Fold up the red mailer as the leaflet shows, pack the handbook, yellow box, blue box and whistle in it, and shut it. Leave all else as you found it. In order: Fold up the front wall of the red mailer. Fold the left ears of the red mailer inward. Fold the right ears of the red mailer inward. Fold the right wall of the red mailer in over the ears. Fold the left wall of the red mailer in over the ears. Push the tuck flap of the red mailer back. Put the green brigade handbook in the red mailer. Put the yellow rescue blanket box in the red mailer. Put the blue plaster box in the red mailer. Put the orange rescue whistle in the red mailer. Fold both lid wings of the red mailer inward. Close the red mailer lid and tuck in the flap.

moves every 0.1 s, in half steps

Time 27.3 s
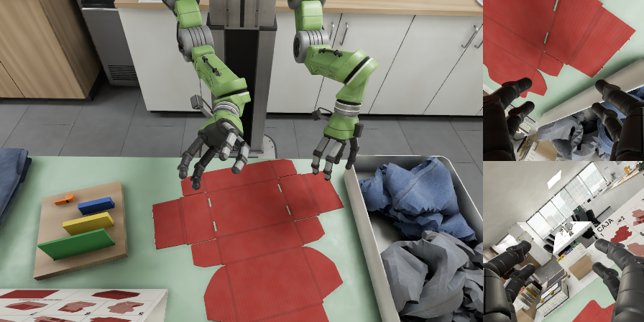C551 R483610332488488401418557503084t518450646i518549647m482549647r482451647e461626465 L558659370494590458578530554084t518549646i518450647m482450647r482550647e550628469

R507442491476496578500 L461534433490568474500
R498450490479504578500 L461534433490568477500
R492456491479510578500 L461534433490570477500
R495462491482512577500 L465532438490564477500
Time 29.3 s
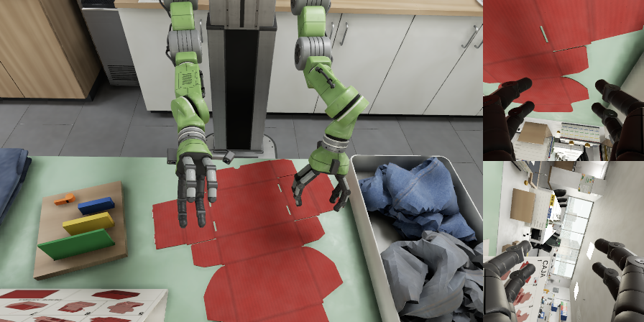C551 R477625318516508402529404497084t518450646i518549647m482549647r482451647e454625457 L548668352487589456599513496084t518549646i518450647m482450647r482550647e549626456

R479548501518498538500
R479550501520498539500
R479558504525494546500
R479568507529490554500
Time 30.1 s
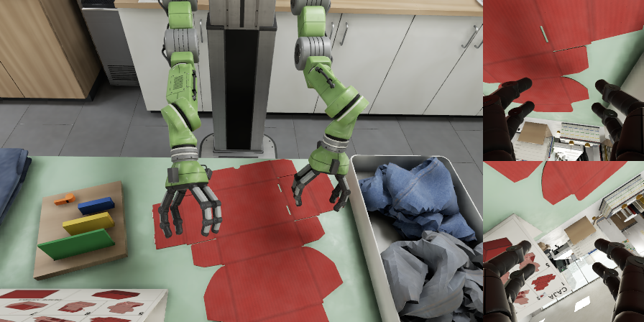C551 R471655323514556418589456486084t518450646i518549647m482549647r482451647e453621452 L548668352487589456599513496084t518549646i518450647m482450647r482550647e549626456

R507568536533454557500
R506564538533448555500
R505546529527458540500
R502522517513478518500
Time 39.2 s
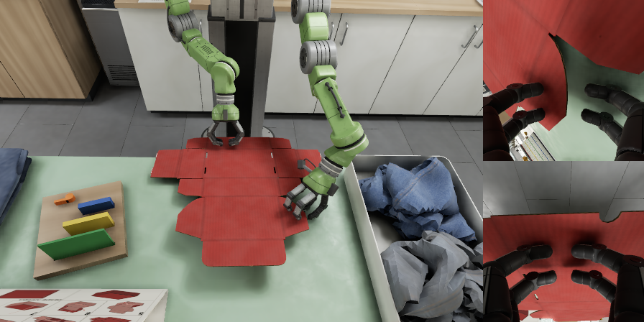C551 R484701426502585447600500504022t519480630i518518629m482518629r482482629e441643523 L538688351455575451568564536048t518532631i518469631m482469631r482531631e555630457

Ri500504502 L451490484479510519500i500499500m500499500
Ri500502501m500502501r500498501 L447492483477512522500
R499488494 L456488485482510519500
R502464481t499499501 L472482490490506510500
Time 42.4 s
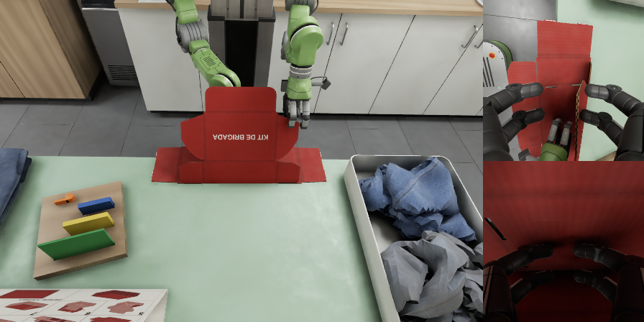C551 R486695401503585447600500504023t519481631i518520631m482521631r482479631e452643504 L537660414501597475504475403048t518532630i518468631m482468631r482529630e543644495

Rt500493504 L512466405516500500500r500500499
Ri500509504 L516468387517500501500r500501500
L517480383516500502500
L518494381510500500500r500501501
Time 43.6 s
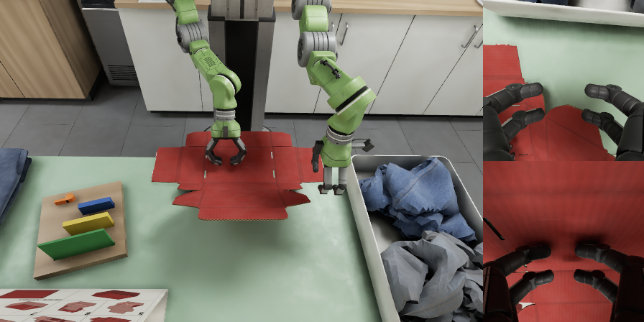C551 R486695401503585447600500504027t518478631i518521630m482521631r482479631e451643504 L553662363500599487504487401048t518532630i518468631m482468631r482532631e549617446

Rt501494504 Le498478512
hold
hold
R496510505512502502500t500492504i500510504m500502500r500498500 L495508555503500500500
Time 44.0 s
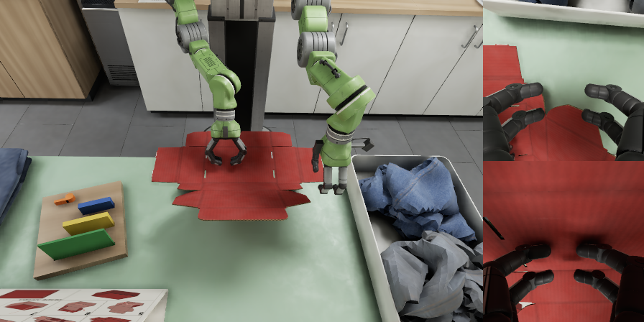C551 R486695401503585448600500504029t519478631i518523631m482521631r482479631e452643504 L553662364500599487504487401048t518532630i518468631m482468631r482532631e549618447

R497502500524502502500 L489514609506500499500
R502500494532502502500t500493503i500509503m500502500r500498500 L487518638506500499500
R507502488534500502500i500506502 L485514637506500499500
R505504484537500502500t500502499i500509502m500499500r500501500 L474522635
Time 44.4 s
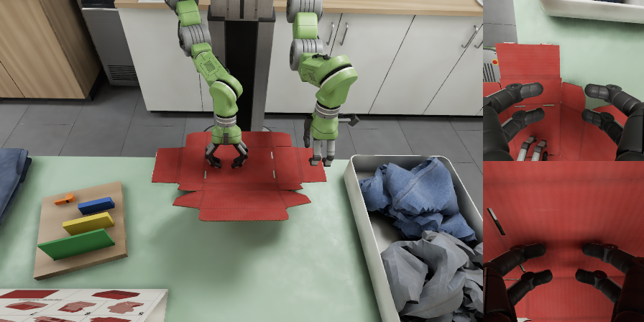C551 R487695399501595469600500504044t519471634i518531634m482523631r482477631e456639492 L550666391501599489504489401048t518532630i518468631m482468631r482532631e547634466

R502506481540500501500t500510495i500497498m500493497r500507497 L459530628
R500508484537500502500t500517491i500484493m500484492r500516492 L442540620
R499510492533500501500t500519490i500473488m500478487r500522487 L430544613502502501500
R500516497524500502500t500495502i500496499m500507503r500493503 L423546610500502500500
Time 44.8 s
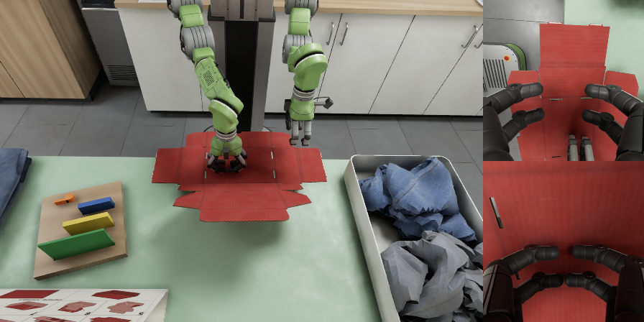C551 R487698397500600494600500503008t519490624i518514626m482507623r482493623e461631475 L538674416501599489503489401048t518532630i518468631m482468631r482532631e544643490

R499524502517500501500t500489505 L419548607497500500500
R500528503r500485507 L419554604492500501500
R498534506t500493504i500507504m500508503r500492503 L418562596487500500500
R498536506502500501500t500493504i500507504m500508503r500492503 L425574568479500501500
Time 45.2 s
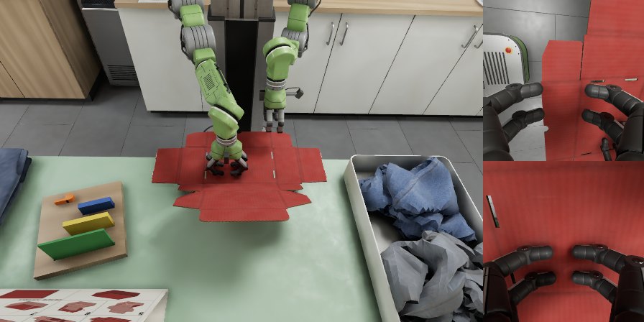C551 R487699396500600498600500503020t519481627i518517627m482518627r482482627e462628469 L522685436502598480504480402048t518532630i518468631m482468631r482532631e544651513

Rt500493505i500509505m500509504r500492504 L436584536472500500500
R495534506t500492506i500510506m500509505r500491505 L463588508474500500500
Rt499492507i500512507m500510506r500490506 L488584490484502500500
Rt499491507i500513507m500511506r500489506 L500554464
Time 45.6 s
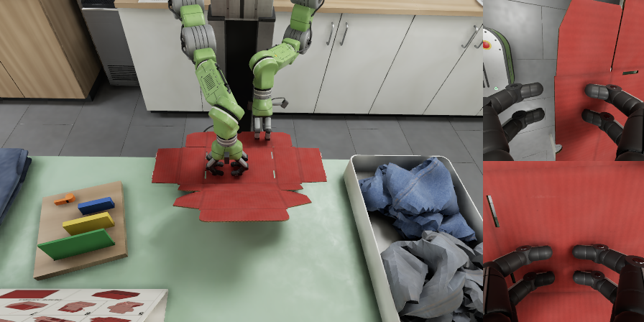C551 R487699396500600499600500503023t518480628i518519628m482520628r482480628e462628469 L516702438502594466503466406048t518532630i518468631m482468631r482531630e550654526

Rt499491507i500513507m500511506r500489506 L502518443
Rt500490507i500513507m500511506r500489506 L500492449516498502500
Ri500513507 L499476463529498502500t500501502r500504503
Rm500509505r500491505 L497454469523500500500t500502502i500504499m500504499
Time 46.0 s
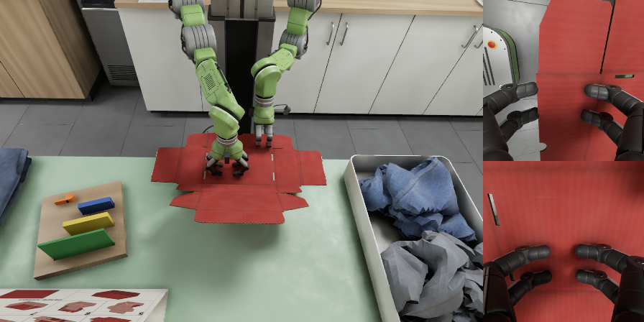C551 R487698396500600498600500503028t518478630i518522630m482523630r482476630e462628468 L517699431501597477503477403054t518532631i518462632m482461632r482531630e545654516

Rt500491506 L497440469m500508499
Ri500512506 L496438461i500509498m500510498
Ri500512506 L496444451i500510498m500512498r500499500
Rr500494504 L496454441t500499499i500511497m500514497
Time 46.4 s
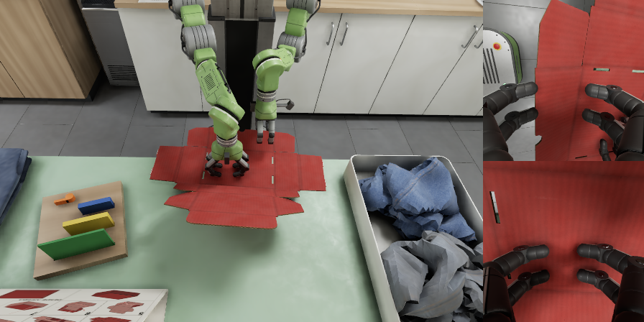C551 R487698395500600498600500503033t518476631i518524631m482525631r482473631e462628468 L517688425502598479502479402055t518533631i518461632m482459631r482532631e542652507

Rr500496504 L495462432i500513497m500516497
Rr500498503 L493478428i500514497m500518497
Rt501495504m500505502r500500502 L493494425499496502500i500513497m500519497
Rt501497504i500507504m500503502r500501502 L493514425i500511498m500518499
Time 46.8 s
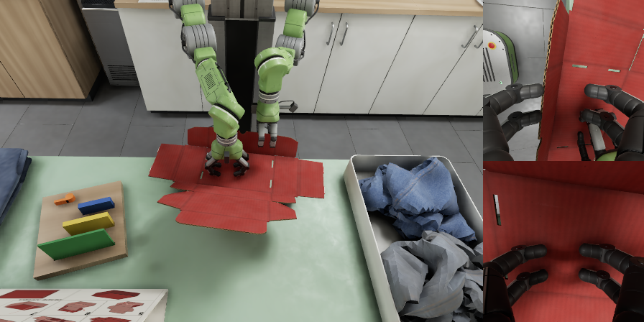C551 R487698396500600498600500503038t519473632i518527632m482527632r482472632e462628468 L517682414501598480502480402044t518532630i518472628m482469627r482532631e538649495

Ri500506504m500502502r500502502 L498532429i500507501m500515502
Rt500498503i500505504m500500502r500503502 L502526440i500497502m500509501
Rt500498503i500503504 L503524454i500493502m500506501
Rt500499503i500502504m500498501r500504501 L503518474i500493502m500503501
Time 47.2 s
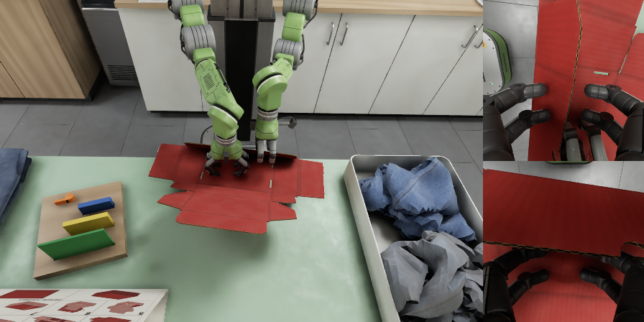C551 R487698395500600498600500504037t519474632i518528632m482528632r482473632e462628468 L516688403501598479503479402045t518532630i518471630m482476629r482532631e537648487

Ri500501504m500497501r500505501 L502506491m500500501
Rt500500502i500500503m500496500r500505500 L499488520m500498502
Rt500501502i500499503m500495500r500505500 L497476549m500497501
Ri500499503m500494500 L496480569m500496501
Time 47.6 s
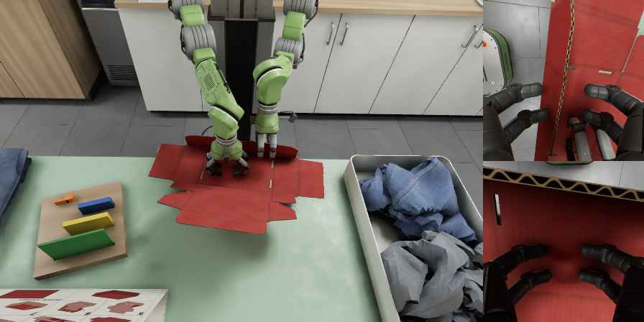C551 R487698395500600499600500504038t519474632i518527631m482526631r482477631e462628468 L516685410501598478504478402047t518532630i518468630m482473631r482532631e537648491

Rt500503502i500498503m500495500r500503500 L496496579m500496501
Rt500503501i500497503m500496500 L495518580m500496500
Rt500504501i500496503 L502534574m500496500
Ri500496503 L526532554507500501500
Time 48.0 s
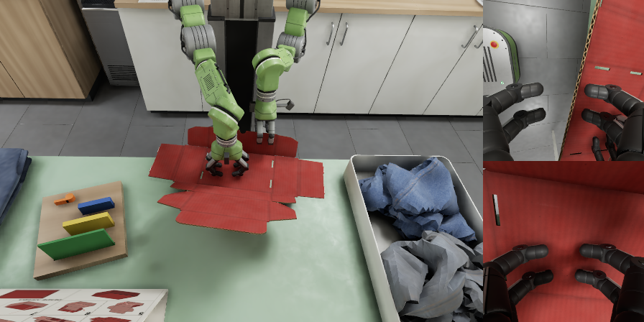C551 R487698396500600499600500503035t519476631i518527630m482522631r482479631e462628468 L517688426501598478504478402047t518532630i518468630m482469631r482532631e541651505

R494542513502500501500i500495503r500500501 L553522532510500500500
R494542513t500503502 L568514521510500500500
Ri500494503r500499500 L569514519510500500500
Rm500500501 L564514510513500500500
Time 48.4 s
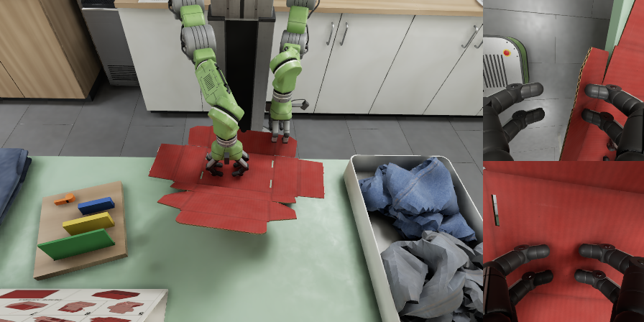C551 R487698396501600499600499503032t519477630i518525630m482521631r482478630e462628468 L531691431501599485504485401048t518532630i518468630m482468631r482532631e544652512

Ri500494503 L556514501513500500500
Ri500494503m500501501r500499501 L552512496513500500500r500500499
Rm500502501 L548510495511500499500
Rr500498501 L529508495508500499500
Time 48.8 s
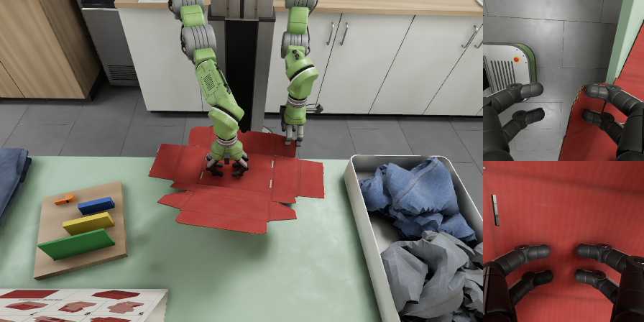C551 R487698396500600500600500503029t519477630i518522630m482521630r482478630e462628468 L541693431500600493504493400047t518532630i518468630m482468631r482532630e545651509

Rt499502502m500502501 L510504498
hold
Rm500503501
Ri500498504r500497502
Rt500500503
Rm500504502 L498504496r500499501
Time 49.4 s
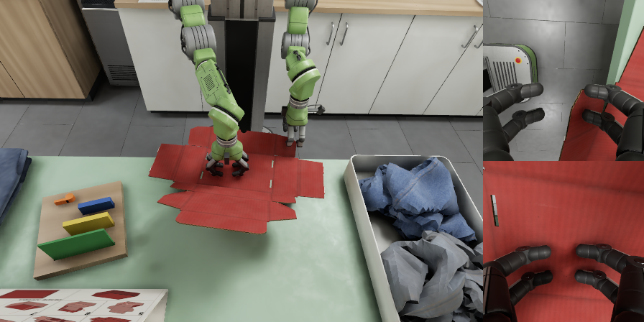C551 R487698396501600500600500503027t518479630i518522630m482522630r482478630e462628468 L542693431500600494504494400047t518532630i518468630m482468631r482532630e545651508

Rt500499503 L498504493
Ri500499504 L497504495
Rr500496503
hold
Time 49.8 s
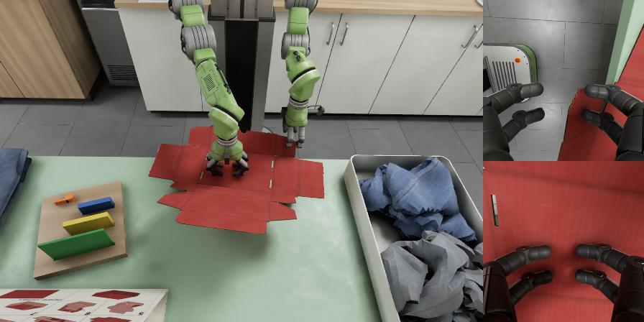C551 R487698396500600500600500503027t518479630i518522630m482522630r482478630e462628468 L542694430500600494504494400047t518532630i518468630m482468631r482532631e545651507

Rt501498503i500500504m500504502
L498502496498502499500
L497506488490508500500
Rm500505503 L495510478480516499500
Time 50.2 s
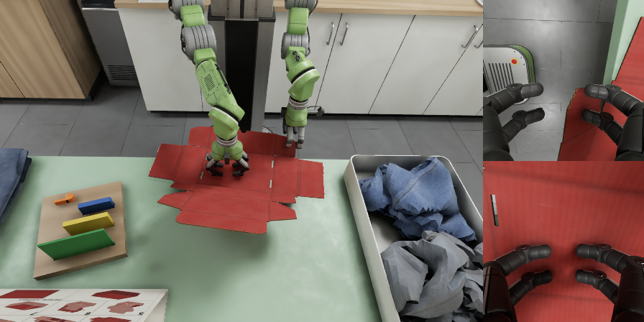C551 R487698396500600499600500503027t519479630i518522630m482522630r482478630e462628468 L541694429500599489500489401047t518532630i518468630m482468631r482532631e545652508

Rt500497504i500501505r500495504 L496510473474520500500
L497510472476520501500
Rt500496504 L503508467490512500500
Ri500502505m500505503 L508504461507504498500r500501500
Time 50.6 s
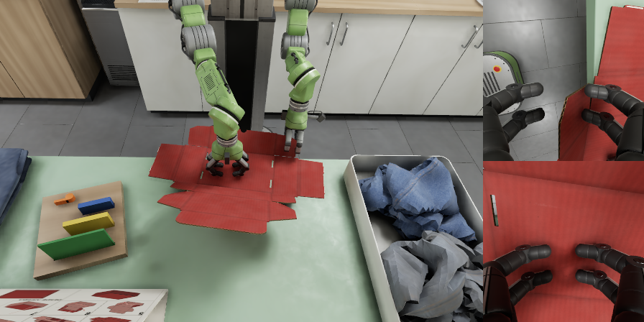C551 R488698396500600499600500503027t519478630i518522630m482523630r482478630e462628468 L541696423498597477489477403047t518532630i518468630m482468631r482532631e545654511

L511494460522500498500
Rt500496503i500503505 L512486466531500497500
Rt500495503r500495504 L509486479522500498500
Ri500504505
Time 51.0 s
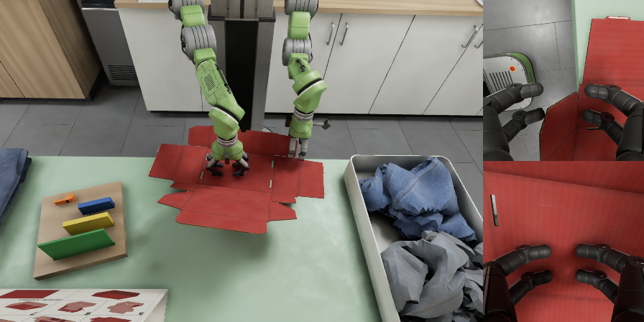C551 R488698396500600499600500503027t519478630i518522630m482523630r482477630e462628468 L544694417500600494489494401047t518532630i518468630m482468631r482533631e545650496

Rr500494504
Lr500499500
R492538514t500495504i500505505 L490500500498500499500
R493516512t500494504m500506503 L452494505492500501500
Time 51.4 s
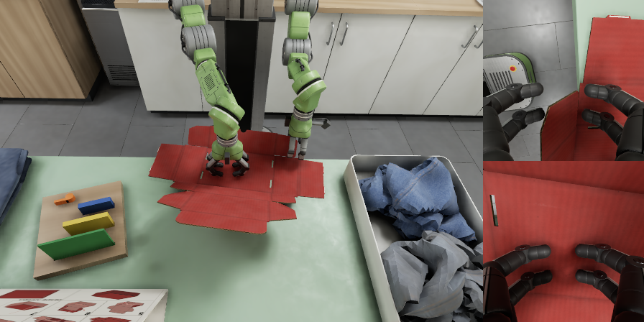C551 R488698396500600499600500503027t519478630i518521630m482523631r482477630e462628468 L543694418500600493489493401047t518532630i518468630m482468631r482532631e545650496

R491496511502502501500i500506505 L409486512483502502500
R484492498502516501500 L379482511480502502500
R481498485500530500500t500498501m500501501 L376482508480500502500
R487512484498524499500t500503498i500502500m500496498r500500499 L419490505
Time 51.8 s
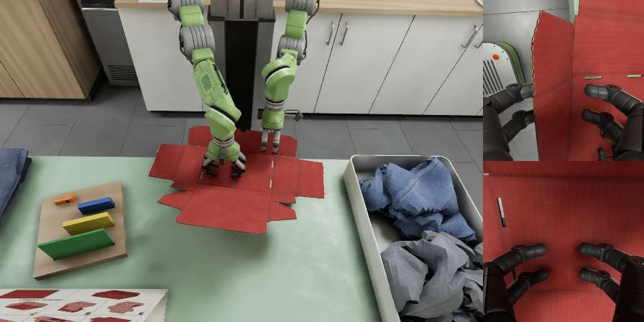C551 R485697394500600501599500490038t519473634i518526634m482528633r482472634e462627467 L519690419499598480488480403047t518532630i518468630m482468631r482532631e541651502

R495526493t500504497r500504497 L469498503496500502500
R500542500i500500499m500496498r500504498
R500552503t500502499i500500501r500504499 L501500496
R498552506t500502500 L499488482
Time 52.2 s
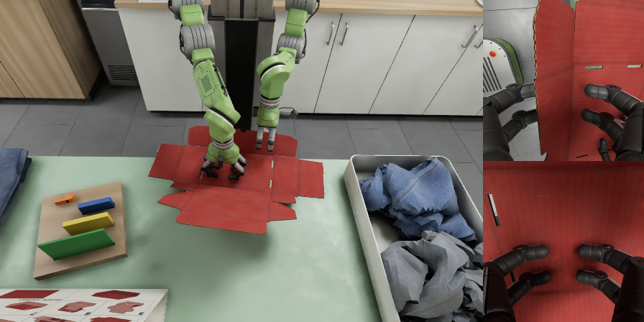C551 R485699393501600499599499488032t519476629i518524629m482523629r482476629e462626465 L518689419498598479488479403047t518532630i518468630m482468631r482532631e541651502

Rr500503501 L498476465
Ri500501505r500503502 L496474448
Ri500500505 L493476438
Rt500502503m500500503 L491486434
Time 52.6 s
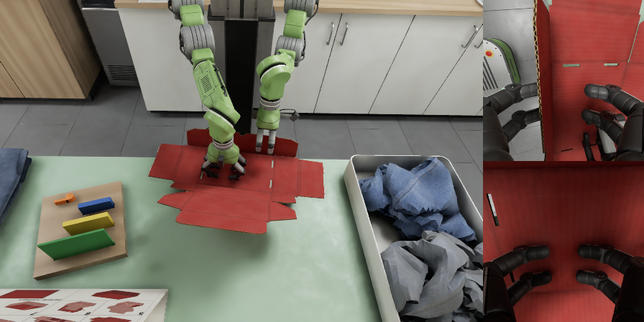C551 R485699393501600499599499489031t519477628i518524628m482523629r482477628e462626465 L517684410498598479488479403049t518532630i518467631m482467631r482532631e538648493

Rr500502503 L493496435
Rt500502504i500500506r500502504 L495500455
Rt500501504m500500503 Lm500502499
Rt500501505i500500506m500500504
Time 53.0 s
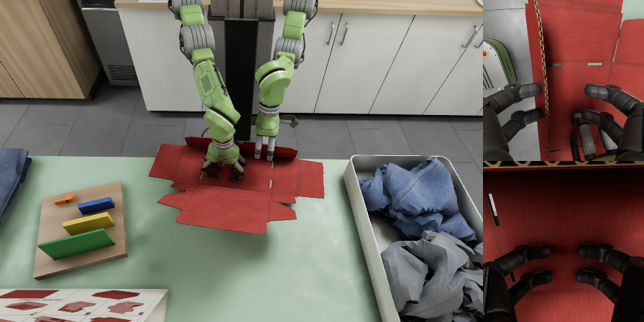C551 R485699393501600499599499489030t519478629i518524629m482523630r482477630e462626465 L516683404498598479488479403049t518532630i518467631m482467631r482532631e537646486

Ri500500506r500501504
Rm500501503 Li500503499
Rt499500504 L500508484m500503499
L498514468
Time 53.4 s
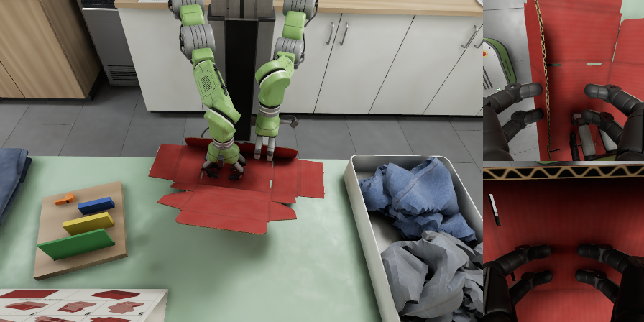C551 R485698393501600499599499488030t518478630i518524630m482522631r482478630e462626465 L516683403498598479488479403049t518532630i518467631m482467631r482532631e537646486

Rr500500503 L495520455
Ri500500505 L495526452
Rt500499504 L497526459i500503500
Rm500502502 L497518475
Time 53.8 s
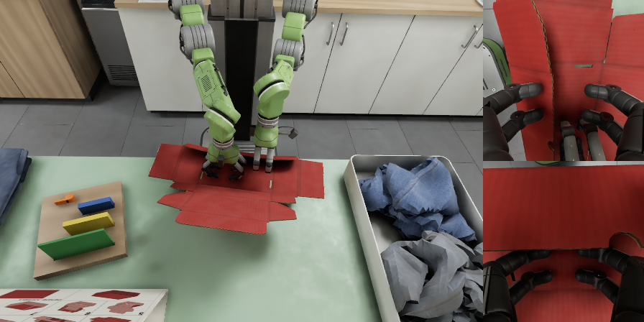C551 R485698393501600499599499488029t518478630i518524630m482522631r482477631e462626465 L515687396498598480488480403049t518532630i518467630m482466630r482532631e536644480

Rt500498504 L501504496m500504500
L504490524m500505500
Rm500503502r500499503 L507482549i500504500
L506488566
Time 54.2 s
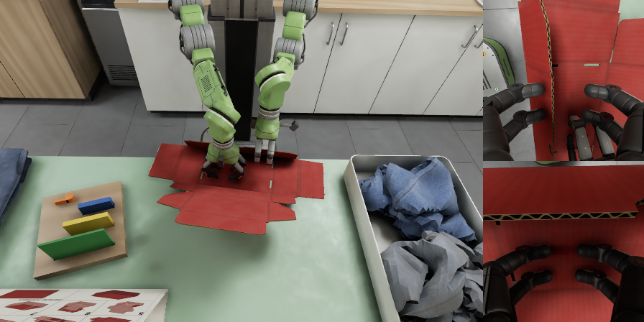C551 R485698393501600499599499488029t518478630i518523630m482522631r482477630e462626465 L516683403498598479488479403046t518532630i518470630m482470630r482532631e536645484

L508504573i500500499
Rt500497504 L508526576i500499500
L519538566i500498500m500499500
Rm500504502 L543534539508500499500m500498501
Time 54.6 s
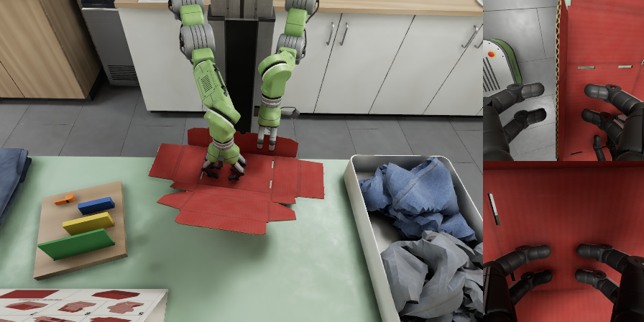C551 R485698393501600499599499488029t518478630i518523630m482522631r482477630e462626465 L519688418498598479488479403047t518532630i518469630m482470630r482532631e540650499

Rt501497503r500499503 L564524516511500499500
L573518505511500499500m500498500
L570518502511500499500e512506497
Rm500505502r500498503 L559514493512500497500m500499500e508502483
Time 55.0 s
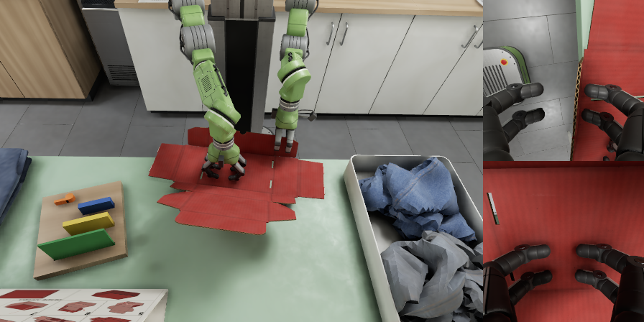C551 R485698392501600499599499488029t519478630i518523630m482522630r482477630e462626465 L534691421498599486488486402047t518532630i518469630m482468630r482532631e543651502

L554514487512500497500e507498472
Ri500502505 L551512482512500497500e508492468
Rt500497504 L542514485511500499500e508494473
Rm500505503 L523506488e505496484
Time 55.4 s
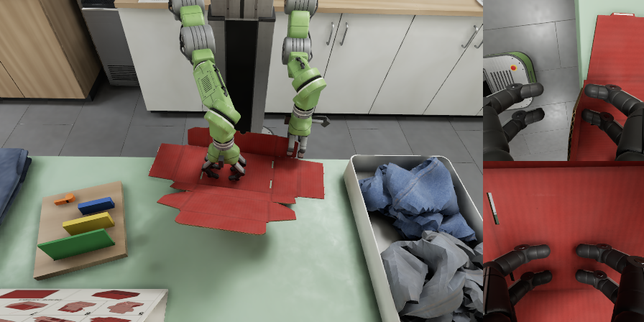C551 R485698392501600499599499488029t519477630i518522630m482523630r482477630e462627465 L544693419499600494488494401047t518532630i518469630m482468631r482532631e545650496

Rr500498504 Le501498496
Ri500503506 L499502494501500498500
hold
Rt499497504
L498504493
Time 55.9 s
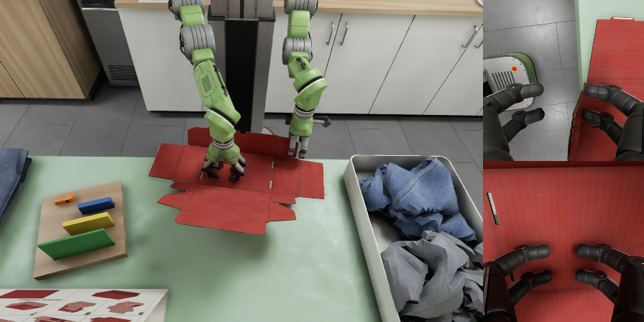C551 R485698392501600499599499488029t519477630i518522630m482523630r482477630e462626465 L544693419499600495488495401047t518532630i518469630m482468631r482532631e545650496

Ri500504506 L498504490
Rt500496504r500497504 L495508455506500499500
L493512410511500499500
L489512389511500499500
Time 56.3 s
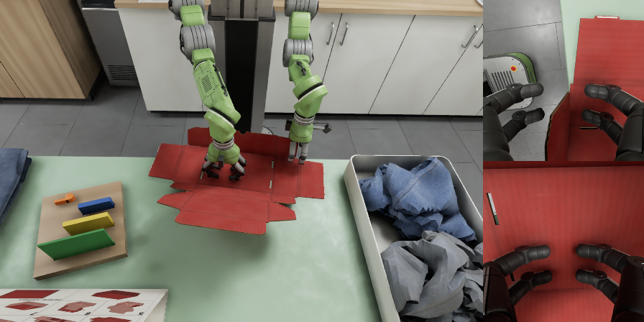C551 R485698392501600499599499488029t518478630i518522630m482523630r482477630e462626465 L543694411500600498488498401047t518532630i518469630m482468631r482532631e545647486

R495552509503500502500 L483508397
Ri500505506m500506503 L467502417
L448498433
R493552509 L429502454498500512500m500502499
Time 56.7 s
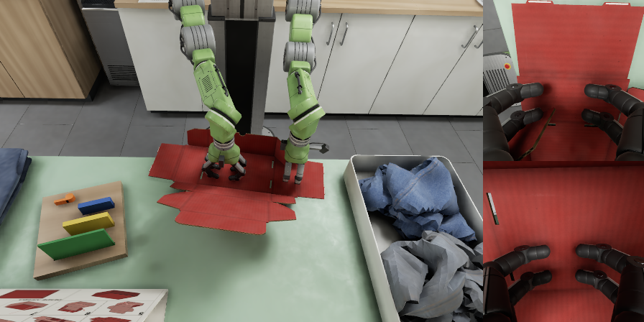C551 R485698392500600499599500488029t518477630i518522630m482522630r482477630e462626465 L537694394500600501488501401047t518532630i518469630m482466631r482532631e542639468

Ri500506506 L416508474502500527500m500503499
Rm500506504r500497505 L417516492503500525500
L425522504
Ri500506507 L446526523
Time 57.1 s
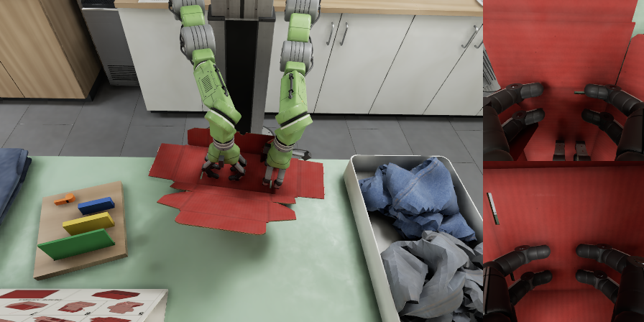C551 R485698392500600499599500488029t518478630i518522630m482523630r482477630e462626465 L520696392486599502487500401047t518532630i518469630m482469630r482532631e539637466

L467522538
Ri500507507m500506504r500496505 L485514532
Rt500495504 L496512515i500499501
L522502482t500500501m500499501
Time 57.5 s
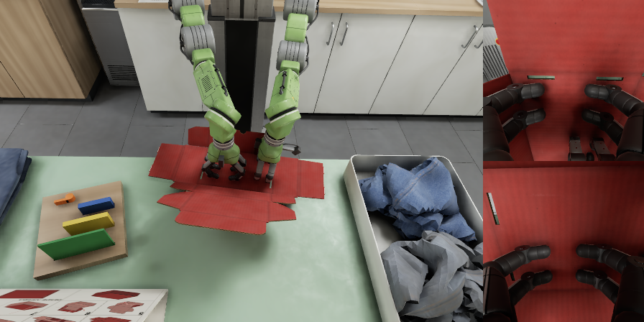C551 R485698392500600498599499488029t518478630i518523630m482523630r482477630e462626465 L516698398486599501487499401046t518532630i518470629m482470630r482532631e537641472

L553488453501500498500i500497502
L577482442499500492500
Rr500495505 L587486446498500483500i500499500m500499500
Ri500508507 L588496450497500482500
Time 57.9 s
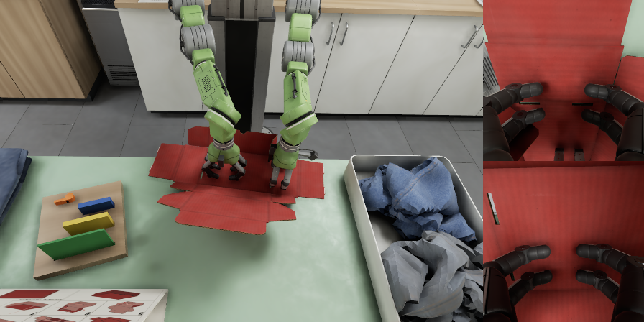C551 R485698392500600498599499488029t518478630i518523630m482523630r482477630e462627465 L530694389492600501487500401048t518532631i518468631m482469631r482532631e541636464

L584502447491498485500
L578506437488498490500
Rt501495504 L569508427484500495500
Ri500509507 L541514423486500499500
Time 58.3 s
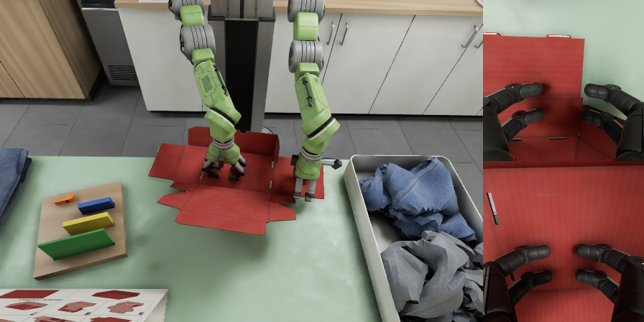C551 R485698392500600498599499488029t518478630i518523630m482523630r482477630e462627465 L546694377499600493488493401048t518532631i518467631m482468631r482532631e546631457

Rt501494504 L507520424493500499500
Rt500495504m500506504r500494505 L466514450
L434506483
L444502525508500499500
